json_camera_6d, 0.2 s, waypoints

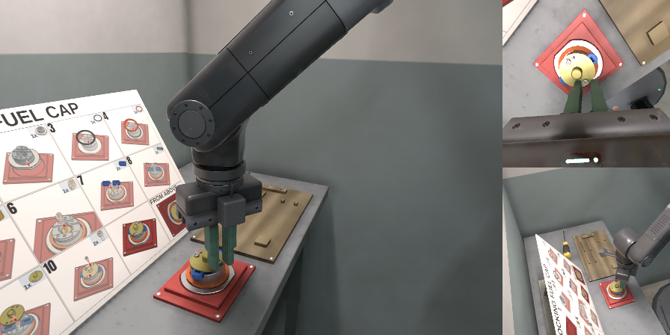R -45 134 474, -2 94 35, 86 -16 49, 13. Base. Camera 344, 2 -93 -35
{"arm": {"position": [-0.045, 0.134, 0.474], "rotation": [-0.513, -0.314, 0.799, 0.858, -0.161, 0.488], "gripper": 0.013}, "base": [0.000, 0.000, 0.000]}

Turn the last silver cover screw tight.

{"arm": {"position": [-0.043, 0.133, 0.475], "rotation": [-0.858, -0.203, 0.472, 0.513, -0.290, 0.808], "gripper": 0.013}, "base": [0.000, 0.000, 0.000]}
